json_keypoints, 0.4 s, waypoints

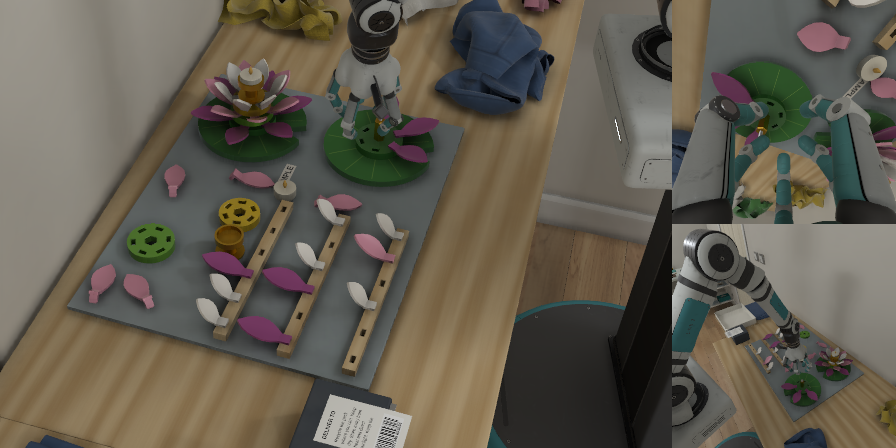R 525 -85 124, 3 -18 -98, 74 -65 14, 55, tips 0 -43 147, 41 -14 147, 16 22 147, -22 30 147, -26 -8 147. Base. Camera 556 1301 1246, 0 -71 -71, -100 -3 3
{"arm": {"points": [521.6, -63.1, 242.2, 496.8, -60.8, 119.0, 552.8, -109.7, 129.7], "thumb": [0.0, -43.0, 146.8], "index": [41.3, -13.5, 146.6], "middle": [15.7, 21.7, 146.8], "ring": [-21.9, 29.6, 146.8], "little": [-25.5, -8.3, 146.8]}, "base": [0.0, 0.0, 0.000]}

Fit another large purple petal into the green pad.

{"arm": {"points": [567.5, 65.9, 242.2, 543.7, 59.9, 118.9, 615.7, 43.1, 128.4], "thumb": [0.0, -42.8, 146.7], "index": [41.5, -13.8, 146.3], "middle": [15.4, 21.5, 146.7], "ring": [-21.8, 29.3, 146.7], "little": [-25.2, -8.3, 146.7]}}
